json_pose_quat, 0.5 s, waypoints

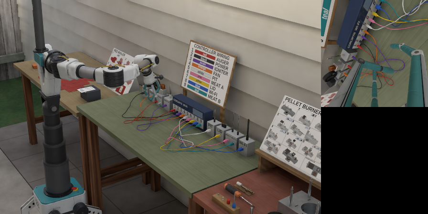R 586 -327 176, 42 3 -91, -90 -7 -42, 106, tips 0 53 154, 54 31 200, -54 31 200. Base. Camera -788 -2753 1330, 45 80 -40, 87 -50 0
{"arm": {"position": [0.586, -0.327, 0.176], "rotation": [0.159, -0.716, 0.664, -0.146], "gripper": 0.106, "thumb": [0.000, 0.053, 0.154], "index": [0.054, 0.031, 0.200], "middle": [-0.054, 0.031, 0.200]}, "base": [0.000, 0.000, 0.000]}

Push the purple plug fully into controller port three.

{"done": true}
